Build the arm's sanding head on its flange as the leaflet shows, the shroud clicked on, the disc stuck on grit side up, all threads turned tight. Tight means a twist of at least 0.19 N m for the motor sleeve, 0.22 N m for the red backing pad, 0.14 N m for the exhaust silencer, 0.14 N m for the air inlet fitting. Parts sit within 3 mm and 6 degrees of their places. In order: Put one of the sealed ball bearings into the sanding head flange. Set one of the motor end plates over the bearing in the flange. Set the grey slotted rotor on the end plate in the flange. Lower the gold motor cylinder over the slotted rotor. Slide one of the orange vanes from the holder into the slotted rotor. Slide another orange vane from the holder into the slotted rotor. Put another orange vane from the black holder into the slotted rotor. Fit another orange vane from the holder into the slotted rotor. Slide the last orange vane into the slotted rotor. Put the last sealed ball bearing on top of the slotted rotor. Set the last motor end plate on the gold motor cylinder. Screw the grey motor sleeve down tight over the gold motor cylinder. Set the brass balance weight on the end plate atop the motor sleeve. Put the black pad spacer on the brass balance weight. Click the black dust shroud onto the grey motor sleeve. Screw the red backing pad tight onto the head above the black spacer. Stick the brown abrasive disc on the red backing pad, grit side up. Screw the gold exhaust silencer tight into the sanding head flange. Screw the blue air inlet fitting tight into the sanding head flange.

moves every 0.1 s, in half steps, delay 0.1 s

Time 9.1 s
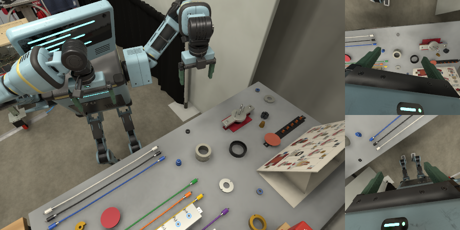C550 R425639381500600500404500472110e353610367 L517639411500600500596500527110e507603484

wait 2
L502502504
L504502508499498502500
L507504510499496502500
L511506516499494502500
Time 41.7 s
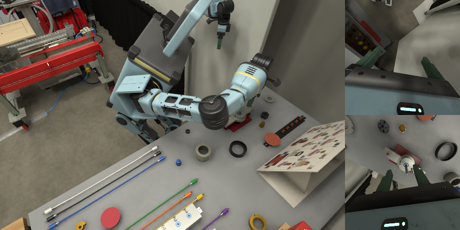C550 R585684423500600500481500402056e532640370 L569679543500600501528499596110e533653605

R593550514499566498500
R581572511499566498500
R569586509499566498500
R556588508497562497500
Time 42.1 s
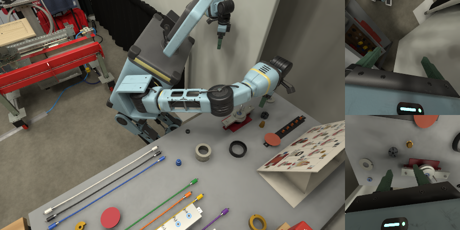C550 R608693426499600501434500425056e541646389 L569679543500600501528499596110e533653605

R535576505497552499500
R513558501499538498500
R501534497499520498500
R499514498
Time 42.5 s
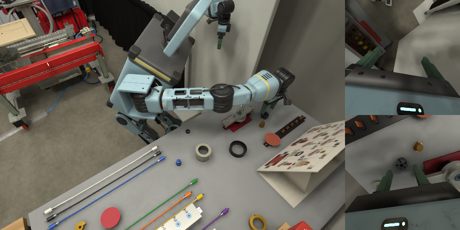C550 R616709427499600500410499456056e544655399 L569679543500600501528499596110e533653605

hold
R501502502
hold
hold
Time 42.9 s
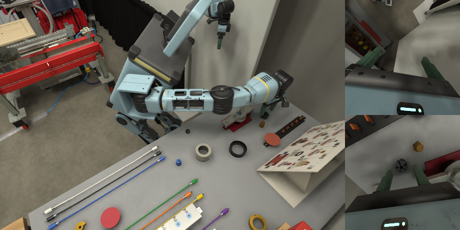C550 R616711427500600500409500458056e544656398 L569679543500600501528499596110e533653605

R503518501
R504536500
R503540501
R502532499
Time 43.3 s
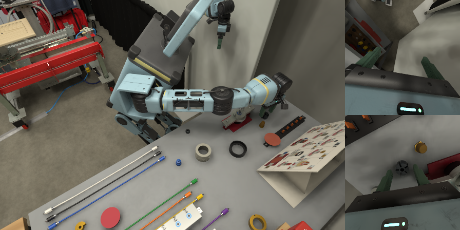C550 R616716427500600500409500458056e544658399 L569679543500600501528499596110e533653605

R500516500
hold
hold
R500500500499500498460
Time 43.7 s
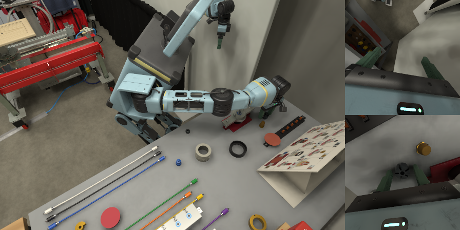C550 R616719427500600500409500458056e544660399 L569679543500600501528499596110e533653605

R500500500499500498460
R500500500500500500460
R500500500501500502463
hold
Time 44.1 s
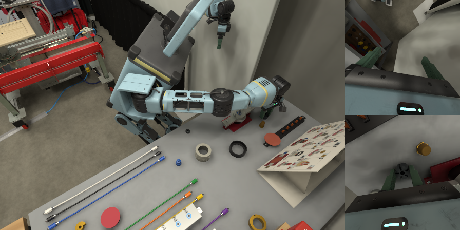C550 R616719427500600500409500458036e544660399 L569679543500600501528499596110e533653605

hold
R500474500
R498444501500502500500
R488422498499518498500
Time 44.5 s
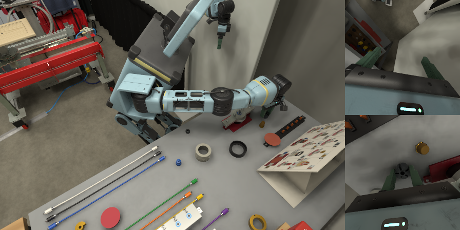C550 R616715427500600500409500458036e544659399 L569679543500600501528499596110e533653605

R477412497500538500500
R462412493502558499500e483440451 Le500500500
R448422492502574499500e475440437
R437430490501580502500
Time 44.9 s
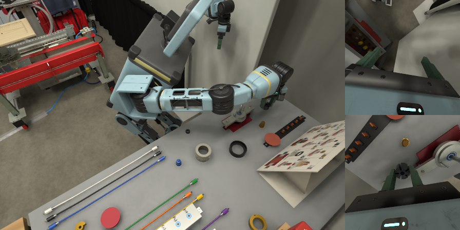C550 R611699427501600500401501483036e542648392 L569679543500600501528499596110e533653605

R430436489501582502500
R425444489501582502500
R420454487501582502500
R416468487501580502500
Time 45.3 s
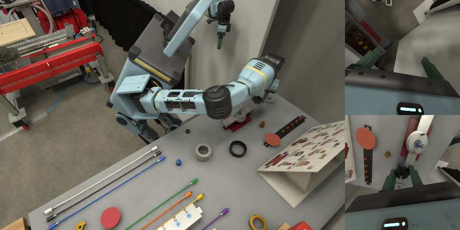C550 R594684424501600500414500551036e534637378 L569679543500600501528499596110e533653605

R416484488501576502500e455466446
R440504491501560502500
R465514495500544500500
R484514498501524502500
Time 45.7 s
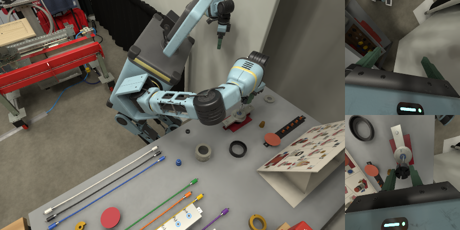C550 R579682422500600500450500586036e525630366 L569679543500600501528499596110e533653605

R496506500
hold
hold
hold
R500510500
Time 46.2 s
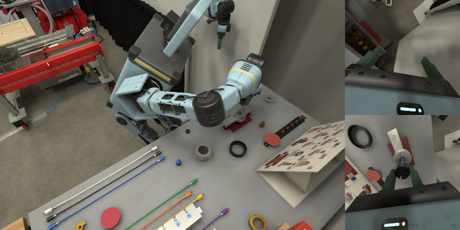C550 R578683421500600501456499590036e525631365 L569679543500600501528499596110e533653605

R500520500
R500522500
R500518500
R500516500
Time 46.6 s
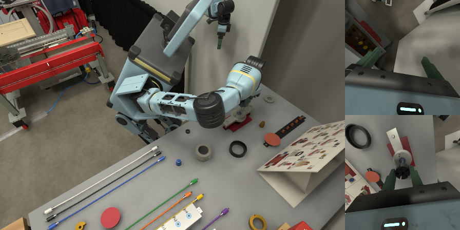C550 R578687422500600501455499590036e525632364 L569679543500600501528499596110e533653605

R500516500
hold
R500502500
hold
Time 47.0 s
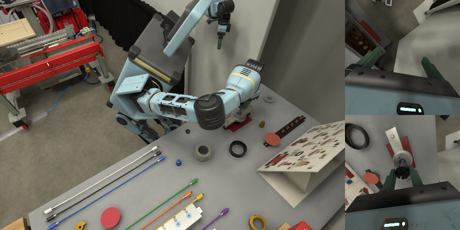C550 R578690421500600501455499590036e525634364 L569679543500600501528499596110e533653605

hold
R500520500 L521500473
R500540500 L544500446
R500548500500500500500 L558500427500500500500
R499546498 L563500420
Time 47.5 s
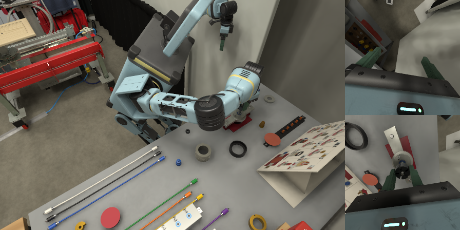C550 R578694422500600501456499590036e526636364 L574679537500600501528500596110e539649602

R500536500 L566500417
R500524500 L568500416
R500512500 L568500416
R500504500500500500511 L568500416
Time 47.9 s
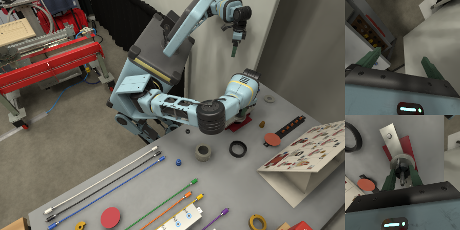C550 R578702422500600501456499590036e527640363 L586679521499600501528500596110e555642587

L570498415
R500496500 L568498416
R500468500e495478504 L567500418
R499436498 L569500418
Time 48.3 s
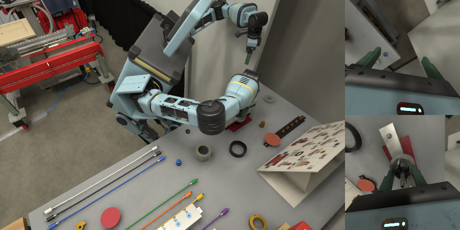C550 R578703422500600500456500590047e527640363 L601679503499600500528500596110e568638568

R497414493 L567500418
R496414480500498500531 L564498422500500496500e523494403
R489446446500488500500 L553498436e512492418
R480484415500474500500 L537498455
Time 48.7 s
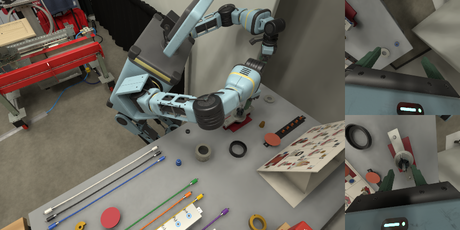C550 R577686419500600500455500589053e524632363 L617679482499600500528500596110e575637545

R477506401500468500500 L520500476
R479510402500466500500
R479514402498464501500e446520445
R479520407498464501500e446520451
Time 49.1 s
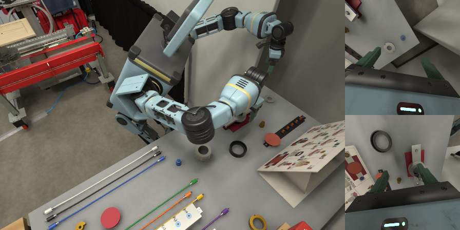C550 R573685399500600501436500577078e513636349 L622679475500600500528500596110e576637537

R478524405500464500500e448524455 L500498500
R479524402500464500500
R482524403500464500500
R484524404498464501500
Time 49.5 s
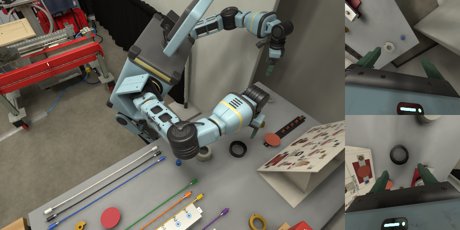C550 R568690377501600501417500556078e501641339 L622679476501600500528500596110e576637537

R488524403498464501500
R493524403500464500500
R496526401500464500500
R501526402498464501500e481512491
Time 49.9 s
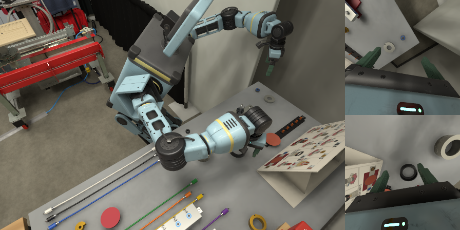C550 R566694359500600500406500535078e492647333 L622679476501600500528500596110e576637537

R506524404498464501500e489506496
R508524403500462500500
R508526403500464500500
R512524401499464498500
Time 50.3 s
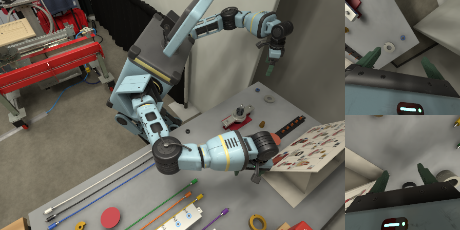C550 R567701334500600501400500504078e489650332 L622679476501600500528500596110e576637537

R512524403497462499500
R511524406497464499500
R509522411500466500500
R510520417500468500500
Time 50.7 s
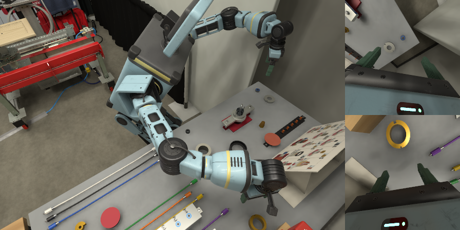C550 R569706312500600500403500477078e494653333 L622679476501600500528500596110e576637537

R509516431497474499500
R509512446497478499500
R507508466497486499500
R505504487
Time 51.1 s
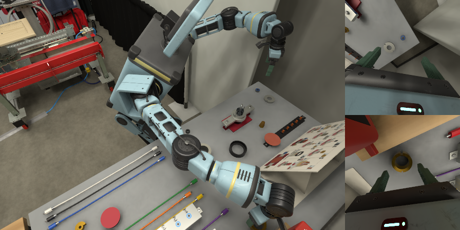C550 R570710297500600501410500457078e506656339 L622679476501600500528500596110e576637537

R503502497
R502500499
R500500500500500500500
hold
